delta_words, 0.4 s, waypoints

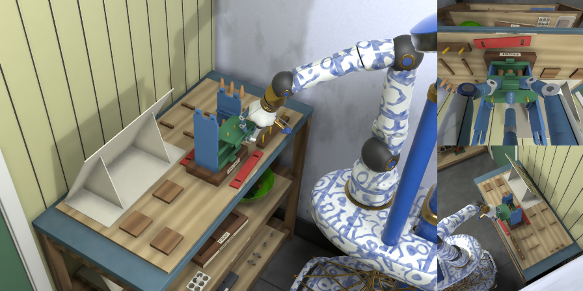R 97 1080 1276, -36 90 24, -84 -21 -49, 22, tips 0 -23 146, 20 12 146, -8 5 146. Base. Camera 1290, 0 67 75, 100 0 0

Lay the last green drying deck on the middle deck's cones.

R left 42 down 2 away 26 cw 1 tipleft 1 close 15t500511496i487490494m512493492 B500500500
